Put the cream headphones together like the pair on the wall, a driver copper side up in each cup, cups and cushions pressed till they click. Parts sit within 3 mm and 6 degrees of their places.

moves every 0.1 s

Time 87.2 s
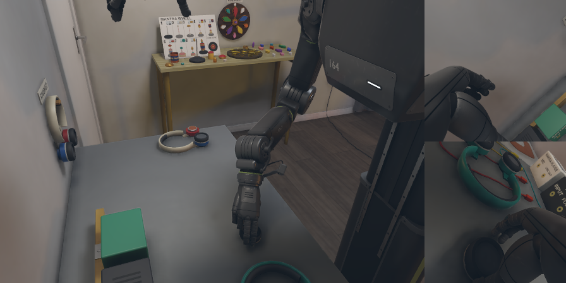C531 R523643380500600499482499402056t512507605i520576606m505574605r492534555l482533550e566588465 L477515368500600500597500522081t513510603i518411604m503410605r489410602l476412586e543459311

R501507500t500497500i500499500
R501503500
hold
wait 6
Rt500504500i500496500m500495500
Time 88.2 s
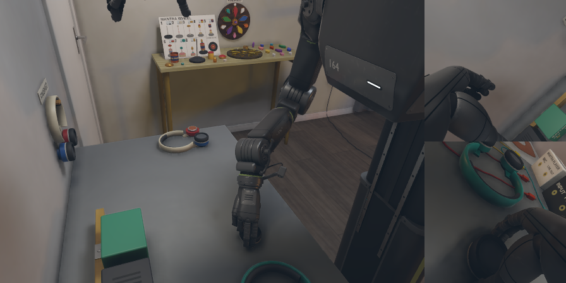C531 R523644380500600499482499402060t512503605i520576606m505576605r492534556l482533550e566588464 L477515368500600500597500522081t513510603i518411604m503410605r489410602l476412586e543459311

hold
Rm500495500
Rt500504500i500496500m500495500
Rt500504500i500496500
Rt500499500i500500499m500499500
Rt500506500i500499500m500498500r500500499l500500499
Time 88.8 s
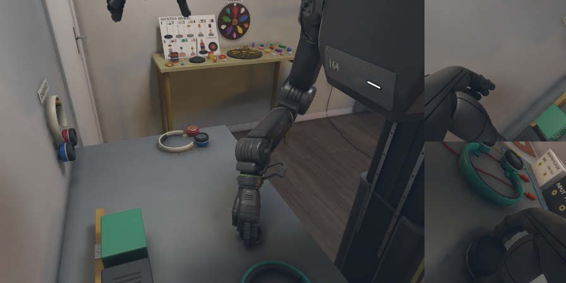C531 R523644380500600499482499402052t512506605i520571605m505570605r492534556l482533550e566588464 L477515368500600500597500522081t513510603i518411604m503410605r489410602l476412586e543459311

Rt501512499i499497500m500496499r500500497l501500498
Rt501516499i499494500m500493499
Ri499493500l501500498
R501497500t501515498i500491499m500490498r500500498l501500498
R501491501i500491499m500490498r500500498
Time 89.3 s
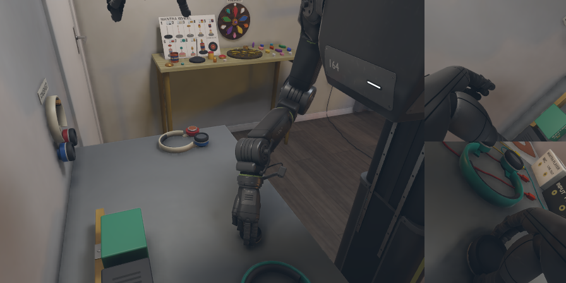C531 R523644380500600499482499402046t513510605i520569605m505569605r492534553l483533548e566588464 L477515368500600500597500522081t513510603i518411604m503410605r489410602l476412586e543459311

R500482502t500515498r500500498l500500498
R500472503t500513499m500492499r500500498l500500498
R498464509500504500500t500510499i499496500m500495499r500500498e512498504
R494459521500510500500t500507499i500498500m500496499r500500498l500500498e528498502
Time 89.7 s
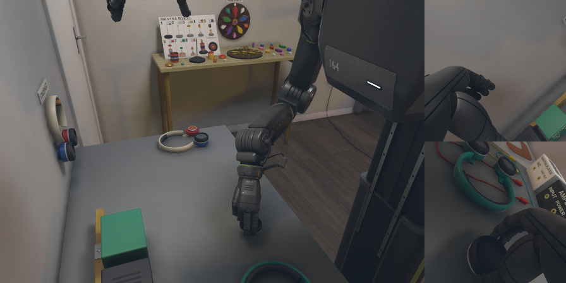C531 R523636381500600499481499402044t513511605i520567605m506567605r492534550l483533545e567587466 L477516368500600500597500522081t513510603i518411604m503410605r489410602l476412586e543459311

R489464535500516500500t500504500i500499500m500498500r499501498l500501499e541496501
R485476548500521500500t500502500i500499500r499501499e545493504
R483488556500523500500t500502500m500499500r499501501l500501501e545491502
R481495561501524500500t500501500i500500501r500500502l500500502e540489503
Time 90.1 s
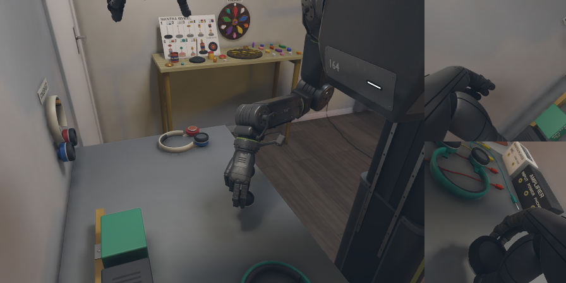C531 R518626395500600498460498408045t512510605i520568605m506567605r491534549l482534545e581585467 L478515368500600500597500522081t513510603i518411604m503410605r489410602l476412586e544459311

R481499562501524500500i500501500r500500503e537491496
R481501562501525500500t500503500i500499500l500499502e531491497
R481501562501525500500t500507499i500497499m499496499r500500501l500500501e525492497
R481501562501525500500t500511499i500495500m499494499r500501498l500501499e520496490
